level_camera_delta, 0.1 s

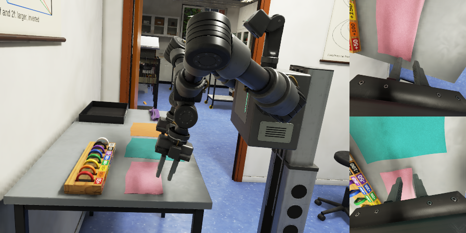R -9 402 1039, -24 97 -1, 97 24 5, 28. L 2 402 822, -24 97 -1, 97 24 5, 28. Base. Camera 464, 2 25 97, 100 -9 0

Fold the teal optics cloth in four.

R499498506500500499500 L499498506500500499500
